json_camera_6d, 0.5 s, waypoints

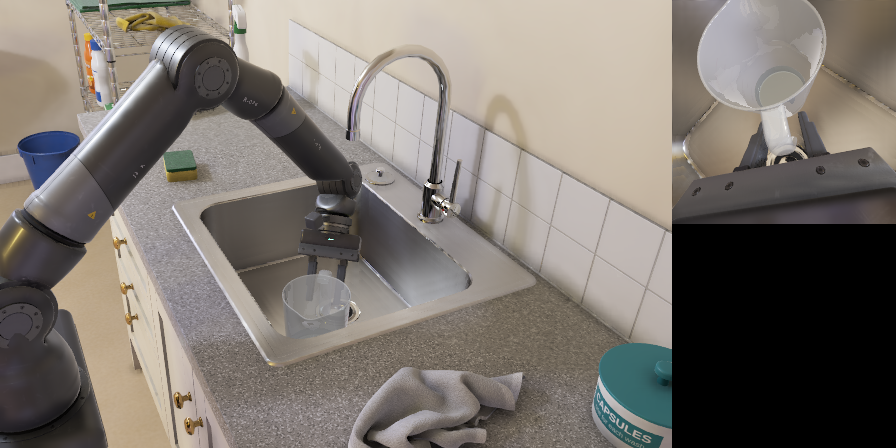R -24 136 1235, -13 99 -10, -98 -12 13, 40. Camera 830, 3 -86 -51
{"arm": {"position": [-0.024, 0.136, 1.235], "rotation": [-0.117, -0.112, -0.987, -0.984, -0.122, 0.130], "gripper": 0.040}}

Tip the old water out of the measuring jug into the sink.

{"arm": {"position": [-0.025, 0.143, 1.234], "rotation": [-0.117, -0.111, -0.987, -0.984, -0.122, 0.130], "gripper": 0.000}}
